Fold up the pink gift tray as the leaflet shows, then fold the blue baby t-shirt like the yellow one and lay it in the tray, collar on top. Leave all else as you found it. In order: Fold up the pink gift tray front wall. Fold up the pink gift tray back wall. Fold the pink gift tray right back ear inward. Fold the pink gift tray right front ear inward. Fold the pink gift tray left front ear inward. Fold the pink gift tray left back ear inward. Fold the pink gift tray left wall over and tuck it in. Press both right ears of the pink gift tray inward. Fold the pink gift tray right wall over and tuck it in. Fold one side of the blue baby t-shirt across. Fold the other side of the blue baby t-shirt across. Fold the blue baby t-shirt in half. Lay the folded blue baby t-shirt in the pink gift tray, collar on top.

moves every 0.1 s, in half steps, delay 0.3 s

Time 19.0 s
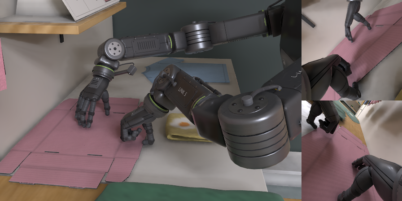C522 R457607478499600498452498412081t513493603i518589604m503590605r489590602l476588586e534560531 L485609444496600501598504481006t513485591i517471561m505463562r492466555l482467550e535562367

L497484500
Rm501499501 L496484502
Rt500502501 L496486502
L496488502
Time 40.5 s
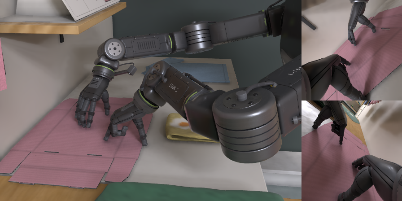C522 R457607478499600498453498412081t513493603i518589604m503590605r489590602l476588586e534560530 L479608445495600501598505480062t512512603i513411604m505463562r492466555l482467550e532561369

L496498502501500506500t501494502
L499496502502500511500
L500494500502500517500
L503492500504500521500t500492503
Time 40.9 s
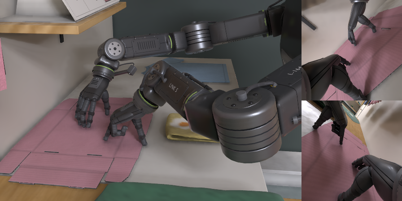C522 R457607478498600498453497412081t513493603i518589604m503590605r489590602l476588586e534560530 L478607445494600501598506480063t513513602i513411604m505463562r492466555l482467550e532561369

L503490500505500524500t500491503
L504488501507500528500
L506488499505500529500t500491503
L507488500507500530500t500490503
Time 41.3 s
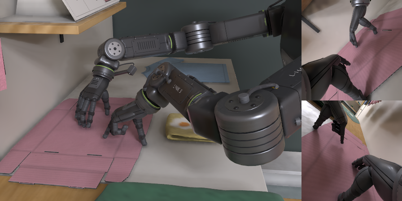C522 R457607478498600498452497412081t513493603i518589604m503590605r489590602l476588586e534560530 L478606445486599503597515480063t513513602i513411604m505463562r492466555l482467550e534562368

L508488499507500530500t501490503
L508488499507500530500
L508490499506500532500e516512489
Rm501497501 L508490499506500532500
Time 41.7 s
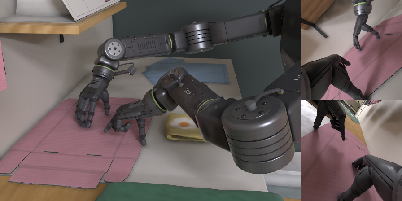C522 R457607478498600498452497412081t513493603i518589604m503590605r489590602l476588586e534560530 L479604445468595507593532481061t512511603i513411604m505463562r492466555l482467550e537564365

L508490499507500530500t500497501
L508492499507500528500t500498501
L508494499505500526500t500498500
L508494499505500524500t500499500
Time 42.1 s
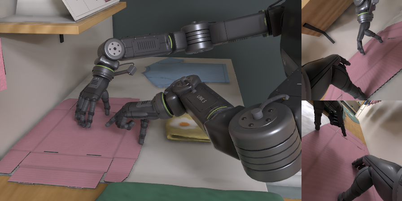C522 R457607478498600498452497412081t513493603i518589604m503590605r489590602l476588586e534560530 L480602445454589509587547482057t513506605i513411604m505463562r492466555l482467550e540566363

Rt501500500 L507496500504500518500
Lt500499500
L502498501501500506500t500499500
Lt501500500
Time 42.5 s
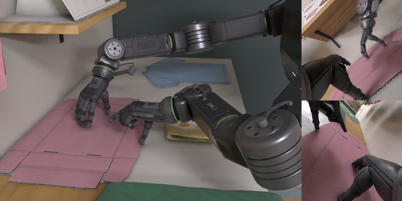C522 R457607478498600498452497412081t514493603i518589604m503590605r489590602l476588586e534560530 L481600445443581512579559484058t513508604i512411604m505463562r492466555l482467550e542569362

hold
Lt500501500
Rt500501500
hold
